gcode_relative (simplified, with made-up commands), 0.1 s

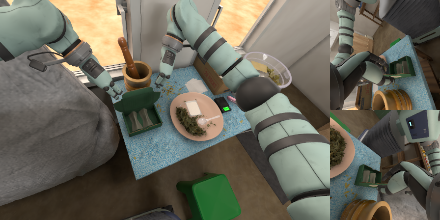R 649 -144 172, 10 23 -97, -92 39 0, 9, tips 13 24 104, 13 55 105, 6 37 63. L 622 15 181, 17 -20 -96, 76 65 -1, 25, tips 13 -18 106, 17 -64 107, 4 -47 99. Base. Head -17 30. Camera 344 -27 533, 45 -26 -85, -25 -95 15

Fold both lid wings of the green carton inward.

T1 G91 G1 X0.0 Y0.0 Z0.0 A0.0 B0.0 C0.0 S8.7
T2 G91 G1 X0.0 Y0.0 Z0.0 A0.0 B0.0 C0.0 S54.9
T2 M100 (thumb) 0.0 5.6 -1.1
T2 M100 (index) -1.0 -5.4 -1.7
T2 M100 (middle) 0.0 0.9 -7.7
